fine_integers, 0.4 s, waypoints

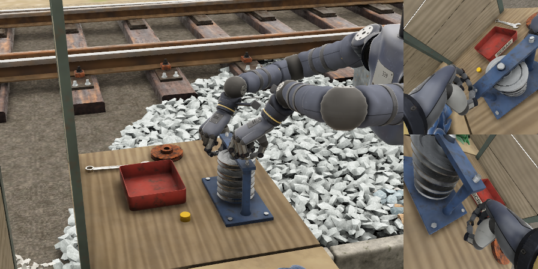R 556 -172 71, -1 -1 -100, 74 67 -1, 5, tips 18 32 107, 18 60 108, 6 45 63, -10 42 56, -22 42 51. L 497 84 181, 0 0 -100, -100 -1 0, 5, tips 19 -32 107, 19 -60 108, 6 -45 63, -10 -43 56, -22 -42 51. Base. Camera 714 1505 929, -6 -90 -42, -100 7 -1
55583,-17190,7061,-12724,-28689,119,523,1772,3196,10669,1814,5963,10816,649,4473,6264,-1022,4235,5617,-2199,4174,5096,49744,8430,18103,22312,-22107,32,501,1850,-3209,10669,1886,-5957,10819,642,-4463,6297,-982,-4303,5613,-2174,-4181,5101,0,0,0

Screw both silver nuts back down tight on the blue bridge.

59035,-15239,12752,-1715,-31323,71,0,1779,3867,10320,1928,5072,10365,650,4425,6290,-1039,4242,5611,-2172,4206,5045,49745,8453,18101,22305,-22105,31,0,1868,-3817,10375,2022,-5081,10365,644,-4468,6294,-993,-4327,5603,-2138,-4180,5098,-1,0,1
